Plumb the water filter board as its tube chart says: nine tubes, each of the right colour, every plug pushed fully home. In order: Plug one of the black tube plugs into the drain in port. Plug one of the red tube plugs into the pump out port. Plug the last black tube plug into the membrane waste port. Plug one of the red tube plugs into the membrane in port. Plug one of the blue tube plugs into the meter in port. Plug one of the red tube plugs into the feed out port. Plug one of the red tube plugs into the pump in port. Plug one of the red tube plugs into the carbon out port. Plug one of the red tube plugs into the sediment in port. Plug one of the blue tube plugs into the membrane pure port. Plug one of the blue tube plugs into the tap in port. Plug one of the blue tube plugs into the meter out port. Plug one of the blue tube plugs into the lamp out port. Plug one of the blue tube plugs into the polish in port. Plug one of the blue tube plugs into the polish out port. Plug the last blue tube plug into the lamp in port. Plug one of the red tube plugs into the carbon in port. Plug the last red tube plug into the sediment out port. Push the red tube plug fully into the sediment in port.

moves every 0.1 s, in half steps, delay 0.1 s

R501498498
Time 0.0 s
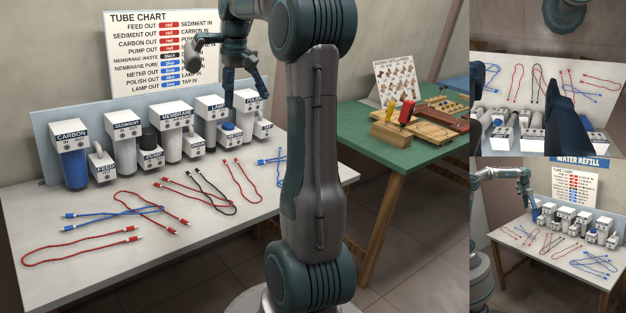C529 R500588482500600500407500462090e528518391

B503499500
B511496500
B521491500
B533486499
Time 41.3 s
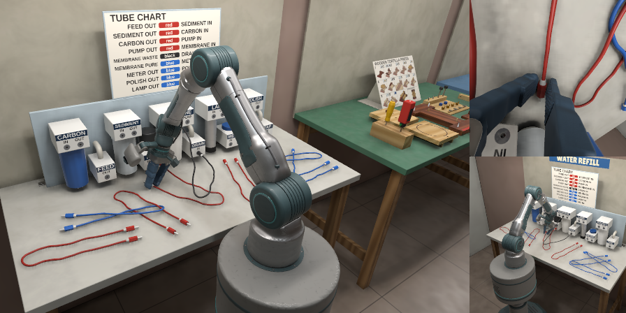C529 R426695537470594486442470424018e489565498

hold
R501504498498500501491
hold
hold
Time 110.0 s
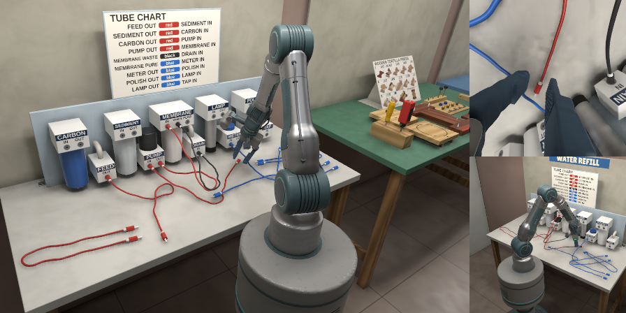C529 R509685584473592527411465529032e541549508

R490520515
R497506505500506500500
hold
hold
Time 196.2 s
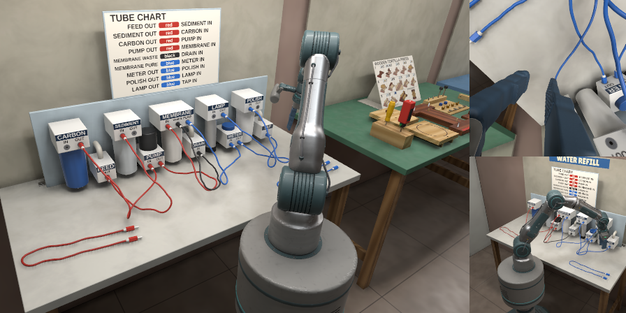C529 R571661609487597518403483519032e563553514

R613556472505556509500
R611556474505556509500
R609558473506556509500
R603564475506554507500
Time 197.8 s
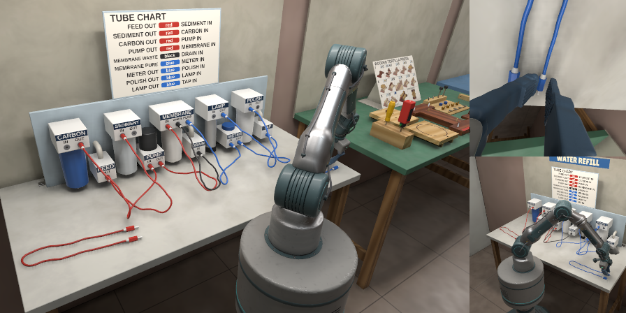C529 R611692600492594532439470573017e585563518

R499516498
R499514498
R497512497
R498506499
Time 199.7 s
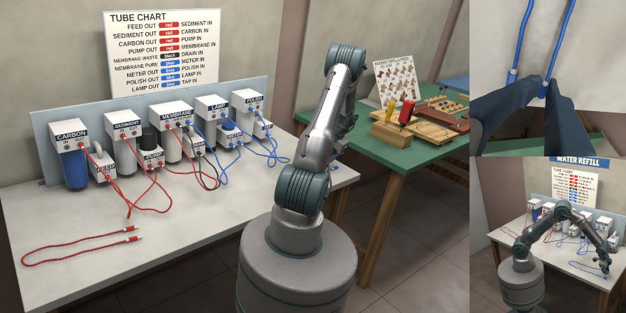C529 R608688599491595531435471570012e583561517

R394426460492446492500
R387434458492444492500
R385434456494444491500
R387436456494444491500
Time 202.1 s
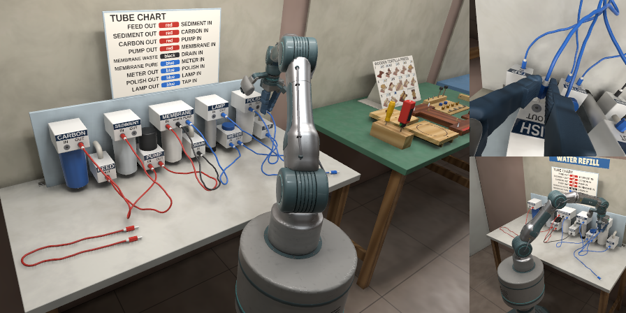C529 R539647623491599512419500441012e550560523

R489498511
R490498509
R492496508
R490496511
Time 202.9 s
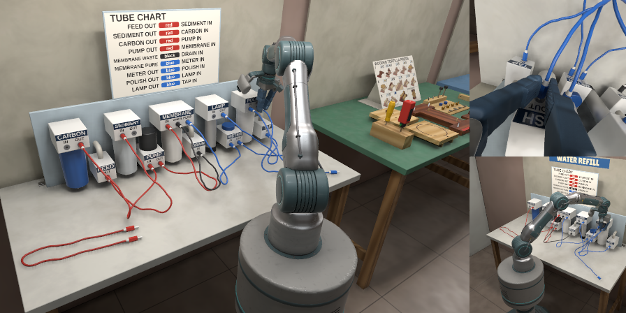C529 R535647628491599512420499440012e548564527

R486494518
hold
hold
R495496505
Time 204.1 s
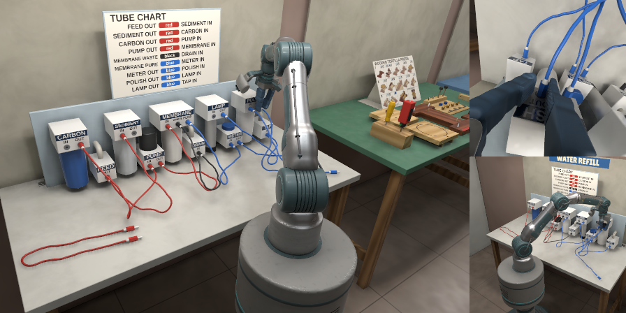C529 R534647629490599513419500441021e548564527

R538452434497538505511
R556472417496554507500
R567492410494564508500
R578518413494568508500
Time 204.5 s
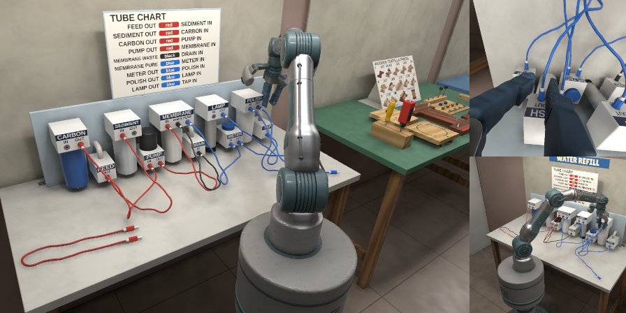C529 R542638618490599514408496462031e551554516

R586534425496570509500
R592548440498570509500
R594554450498568509500
R594560456498568509500
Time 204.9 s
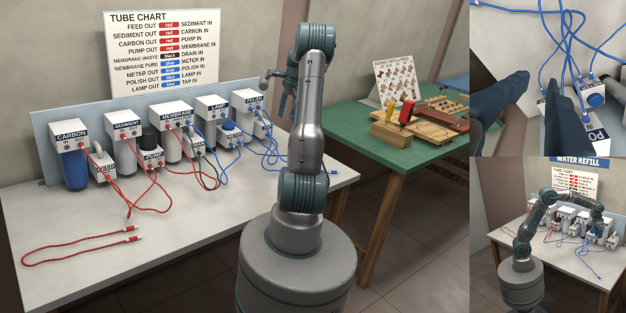C529 R559644603490598516401489510032e557547504

R595562460500568508500
R595562460502568508500
R595562460504568507500
R595560460506568507500
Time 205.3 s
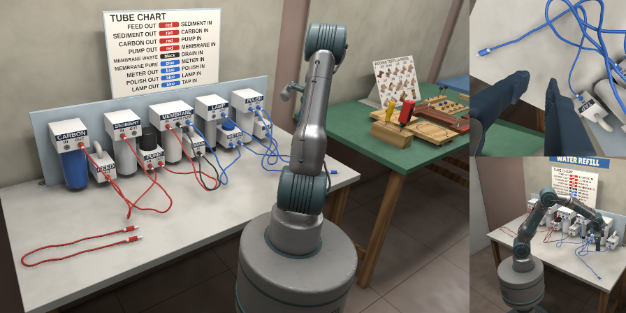C529 R579657596492598520418482554032e564546502

R595562462507568504500
R595562462507568504500
R594566463507568504500
R590570464509566502500
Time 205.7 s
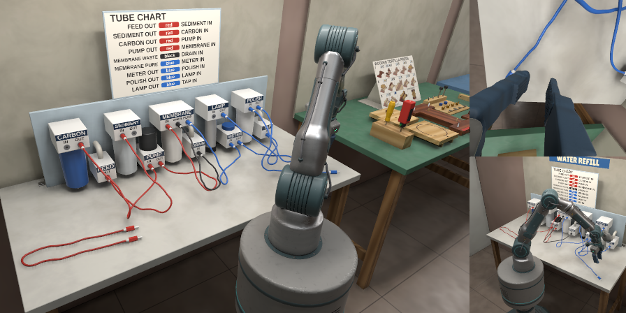C529 R598670588498596527454475585032e572548503

R578572467508558500500
R552564478506538498500
R525552487502518499500
R507530496
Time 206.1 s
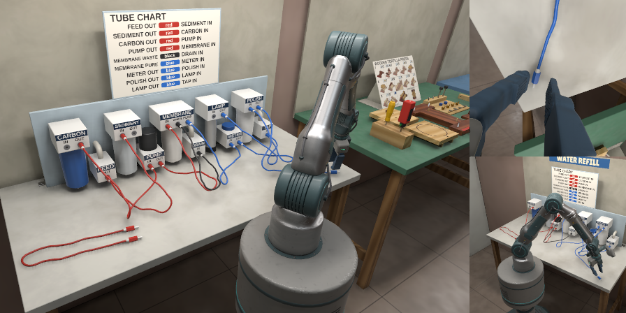C529 R613683583506595531489470595032e580552507

hold
hold
hold
hold
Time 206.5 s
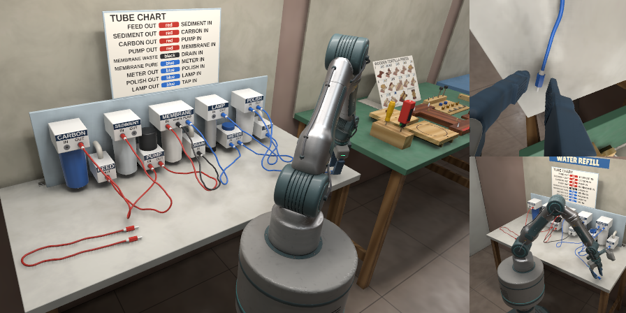C529 R615689582508595531493470595032e582554509

R495502495500498500485
R492508494
R492516494500498500500
R495520497
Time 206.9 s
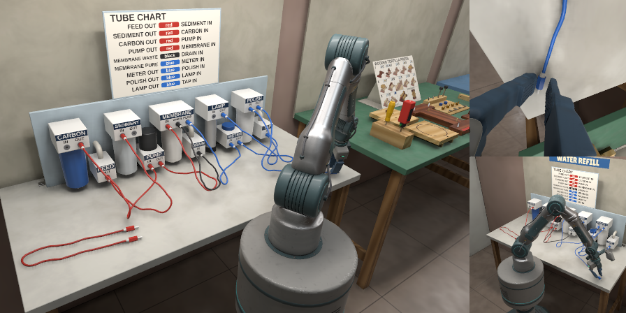C529 R614690582507595531492470595020e582554509

R498520499
R499518498
R499514498
R499512498
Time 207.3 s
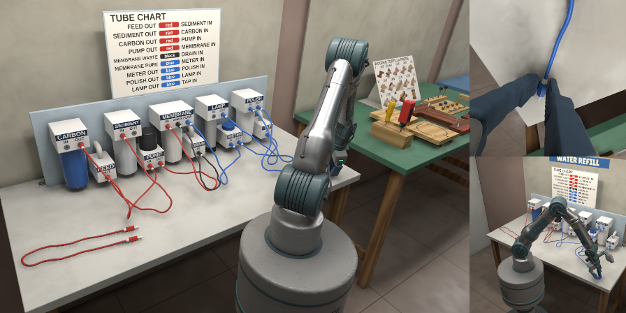C529 R614695582507595531491470595017e583557511

hold
R499502498
hold
hold
R499502498502500499492
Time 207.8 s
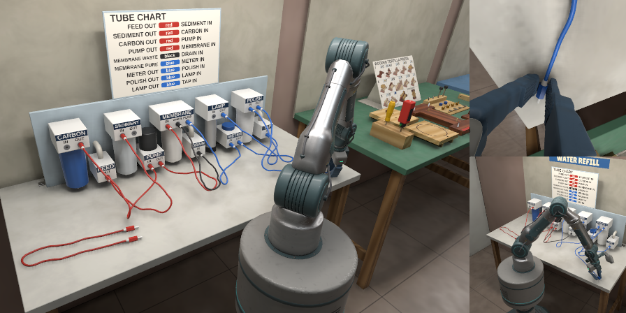C529 R614696582507595531491470595017e583557512

hold
hold
hold
hold
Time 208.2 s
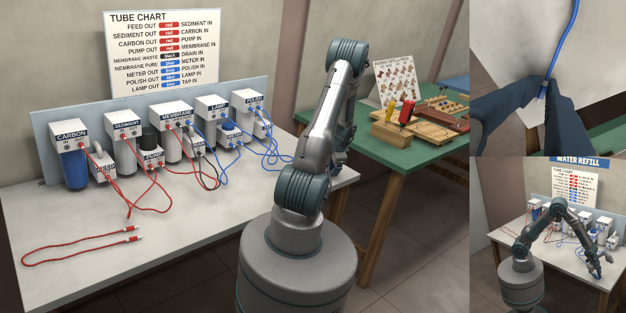C529 R614696582507595531491469595013e584557512

hold
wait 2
R499476498499498498500
R497448497498494499500
R486408487498480499500
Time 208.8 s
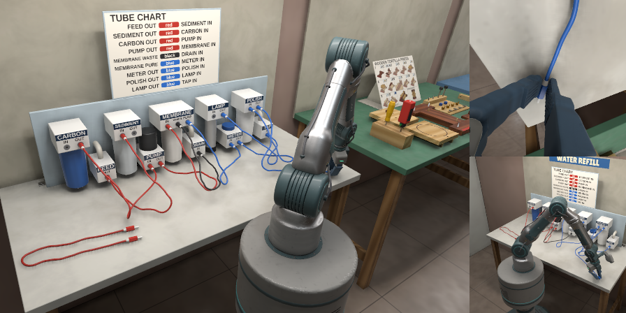C529 R614693582507595531490470595012e583557512

R475386476496466499500
R466372466494454500500
R459374461492450500500
R447380458492448500500
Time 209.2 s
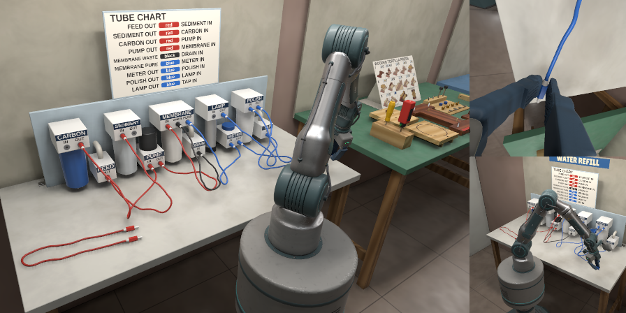C529 R609671577501596529467473590012e576546498

R434390455493448498500
R419402451493448498500
R404414449493450498500
R391430448493448498500
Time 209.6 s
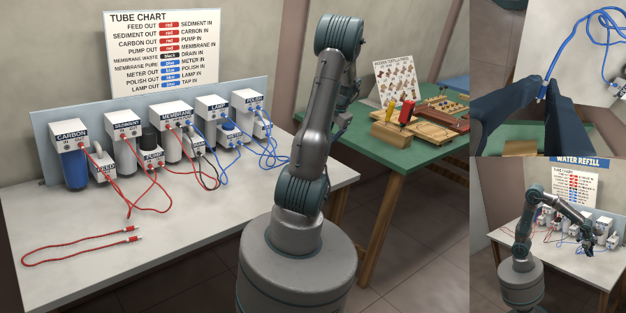C529 R595650568495597524436478574012e565538481

R383442450493448496500
R378450454493448496500
R376454461495448497500
R371462474495448497500
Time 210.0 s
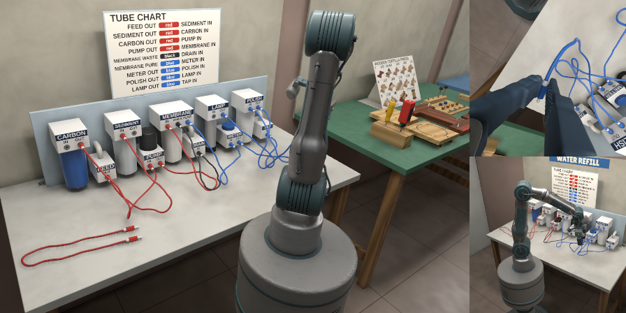C529 R572639558492598517414485548012e556534466

R369470490497448497500
R367480507497448495500
R367488521497448497500
R368494533497448497500
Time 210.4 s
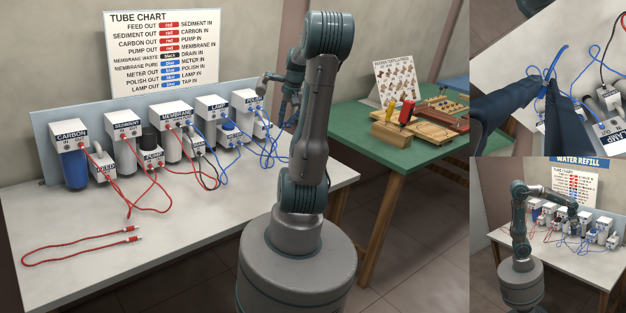C529 R547633557492599512402490515012e552534461

R370498541499450496490
R371504545501450496500
R374510548501448498500
R381520557501448498500
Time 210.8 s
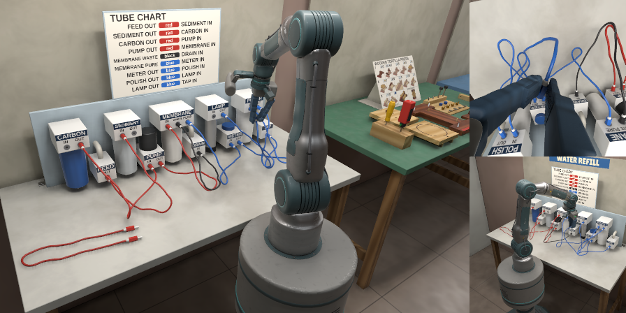C529 R521634565493599509402495480012e548535472

R389532565503450497500
R399546572503452497500
R412552575503456497500
R435546567504472499500
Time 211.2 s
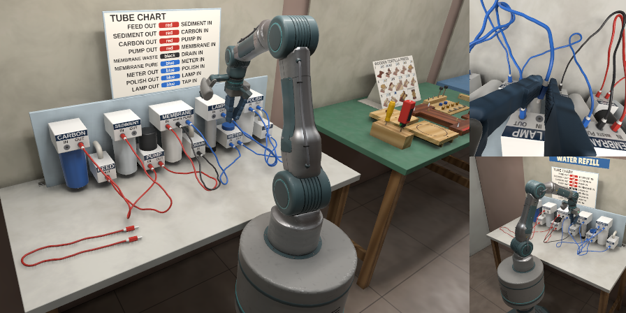C529 R499641579494600507415499448011e539541490

R458534551504488501500
R480516524502496501500
hold
R500500500
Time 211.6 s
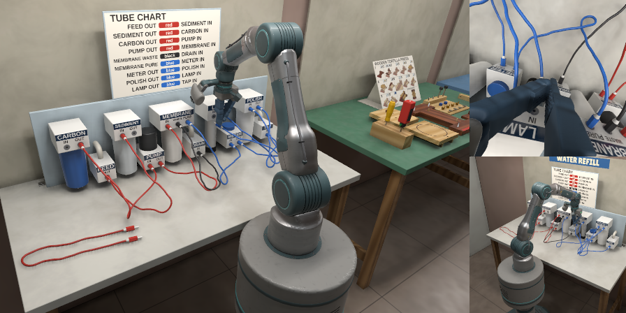C529 R491647587494600508420500440000e532547501

hold
hold
hold
hold
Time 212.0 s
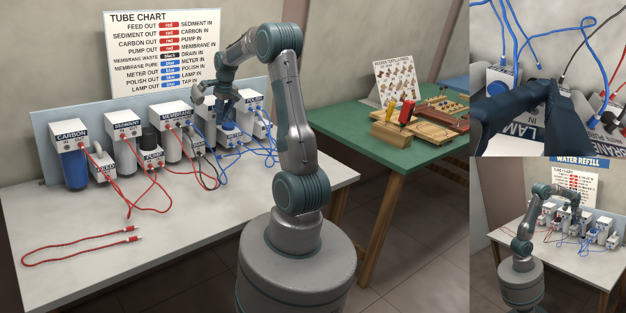C529 R491647587494600508420500440000e532547502

R501498498500500500532
hold
hold
hold
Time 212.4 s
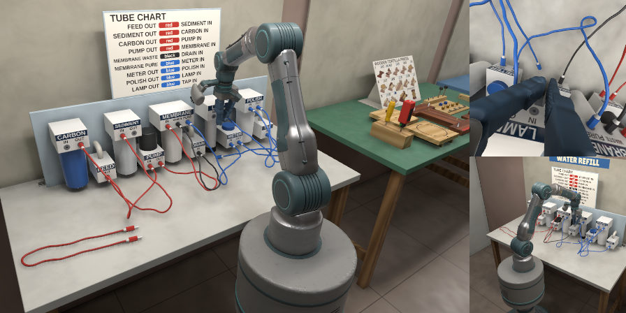C529 R491647587494600508420500440006e532547502

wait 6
R501496498
hold
hold
hold
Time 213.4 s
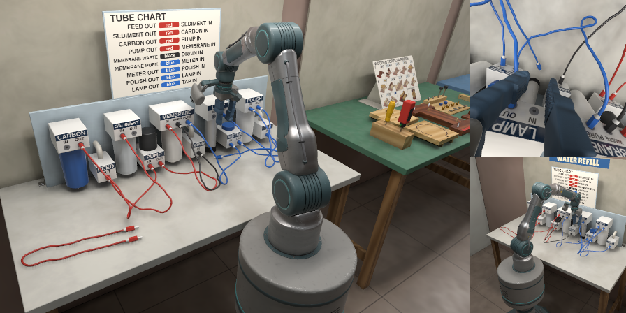C529 R492647587494600508420500440032e532547502

R511504487502496501494
R520512476506492500500
R531520461511488501500
R537528453513484503500
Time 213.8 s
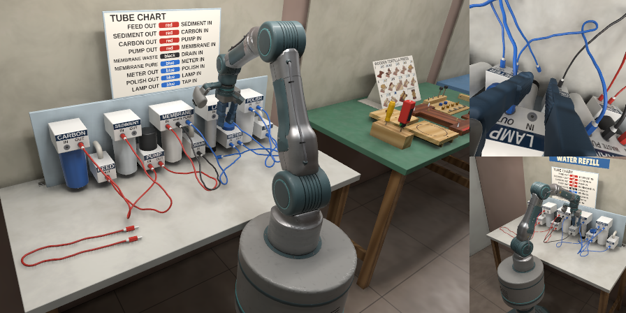C529 R494649584493599510422501437026e533546499

R542540449513484503500
R541550454515484500500
R536560465514488498500
R531566477511490495500
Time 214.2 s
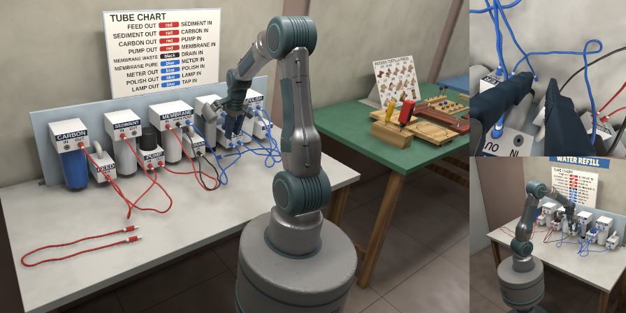C529 R502658575490598519430507429026e538541491

R525572491511494493500
R516574504510494489500
R503572518507494488500
R489566530507492486500
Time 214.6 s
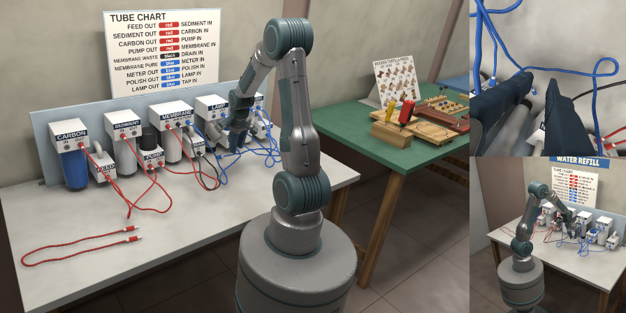C529 R506673575494597525434516426026e537543495

R478556543504490484500
R468544550504486482500
R461532556502486483500
R459522555502486485500
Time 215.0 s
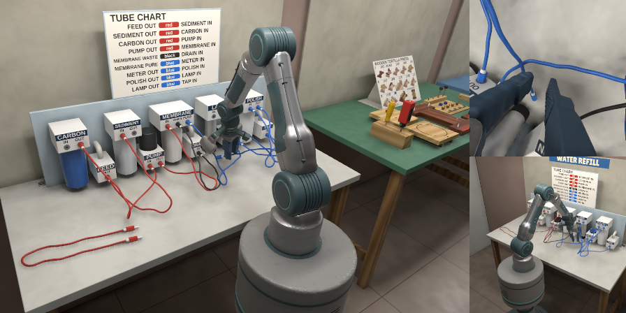C529 R502684582502596527441523423026e528551507

R464514545501488489500
R475508530502492493500
R488504516
hold
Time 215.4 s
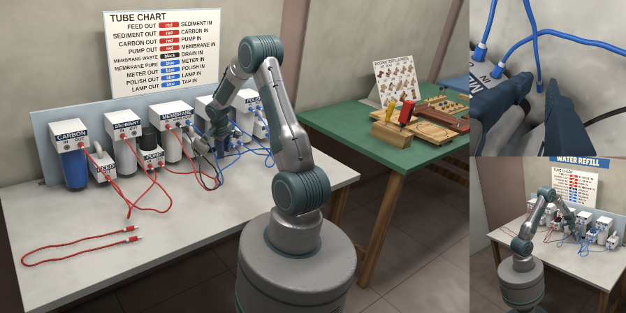C529 R494688592508595529450529418026e522558514

R502498499500500500500
hold
hold
hold
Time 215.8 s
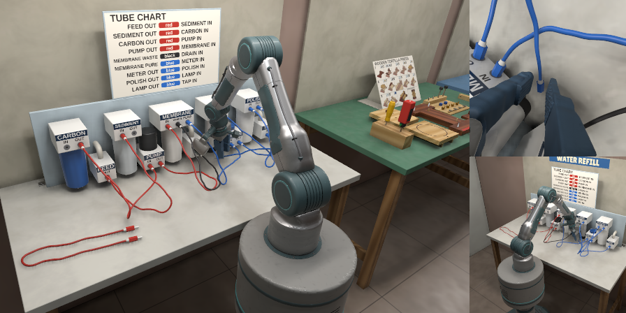C529 R494688592508595529450529418026e521559515

hold
R499500502501498498497
R497502505501494496500
R496510507501494496500
R498514507499494498500
R500520506499496498500
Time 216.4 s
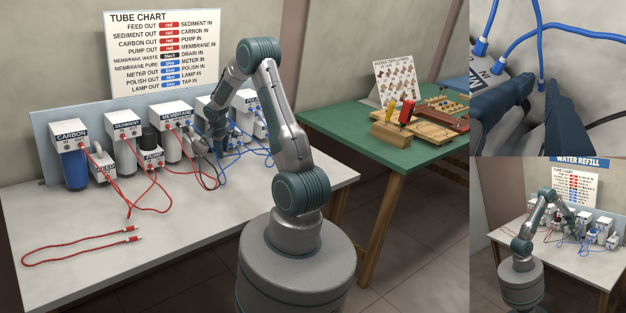C529 R494689594510595529453531417023e520560515

R502518506
R503514503
R503510503
hold
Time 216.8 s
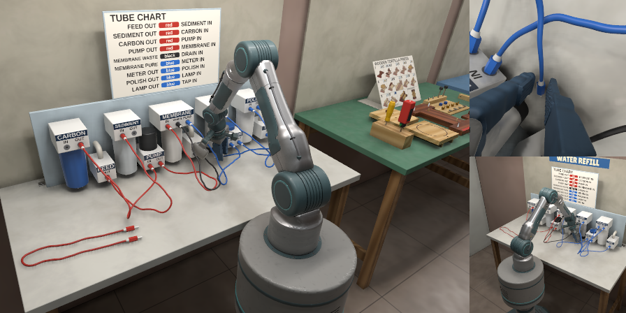C529 R493693595510595529455531416023e519563518

hold
hold
hold
R501498498500500500496
hold
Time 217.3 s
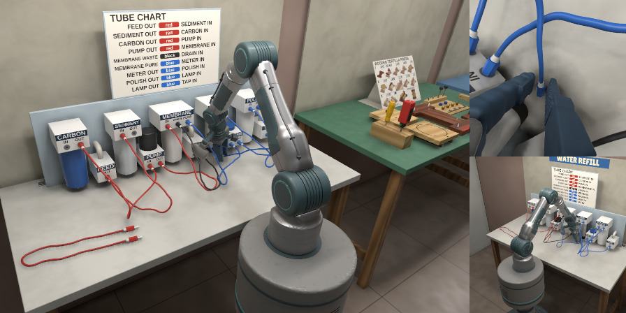C529 R494694595510595529455531416023e519564519

R501498498500500500493
hold
R502496499502500499496
hold
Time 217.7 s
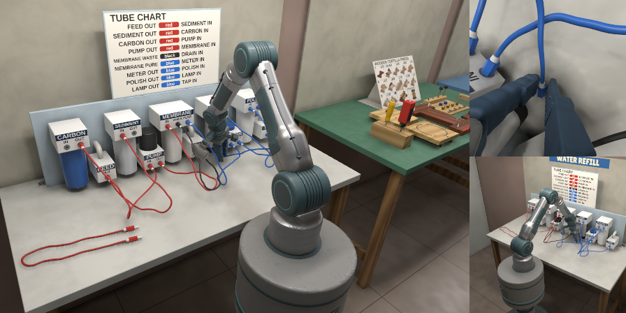C529 R494694595510595529455531416016e519564519

hold
R499498498
R499498498500500500496
hold
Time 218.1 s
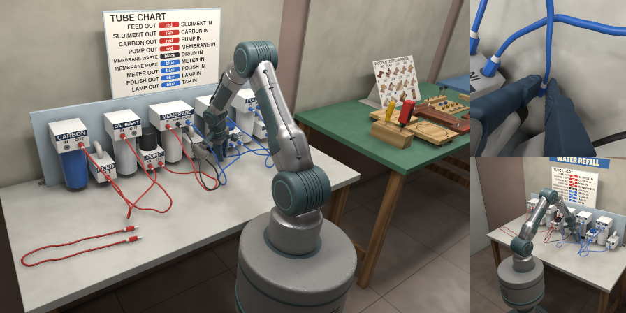C529 R494694595510595530455531416012e519563518

hold
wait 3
R502498499501500502494
R502496499501500502494
R501496498500500500494
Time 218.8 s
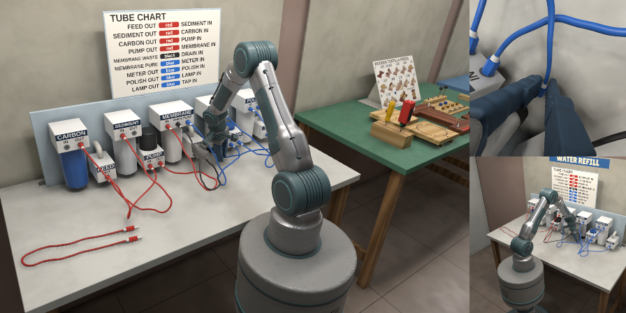C529 R494694595510595530455531416012e519563519

hold
hold
hold
hold
